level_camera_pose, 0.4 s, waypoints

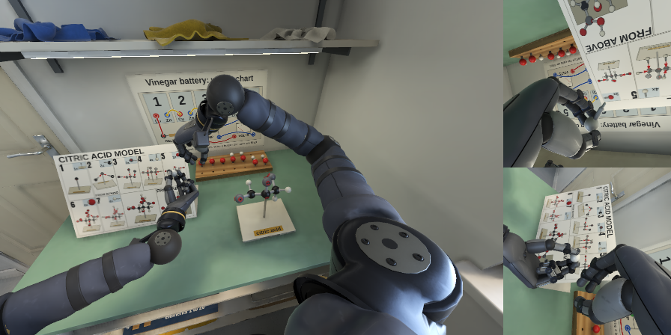R -156 280 391, -1 97 24, -98 -5 17, 12, tips 15 32 124, 23 59 125, 6 59 126, -10 40 66, -22 39 60. L -244 346 401, -33 -56 76, -29 -71 -65, 14, tips 16 -30 124, 24 -60 126, 6 -58 125, -10 -43 57, -22 -42 52. Base. Head -42 38. Camera 583, 0 62 78, 100 0 0
R461570348499597524402495517012t500500500i500500500m500500500r500500500l500500500 L439587350467444576471429435014t500500500i500500500m500500500r500500500l500500500 B500500500 E500500

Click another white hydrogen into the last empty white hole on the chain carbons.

R488575350512599511401511510003t500505499i500496499m500495499r500500499l500500499 L449594350517443580479418447001t501492498i499505498m500502499l501501501 E505500
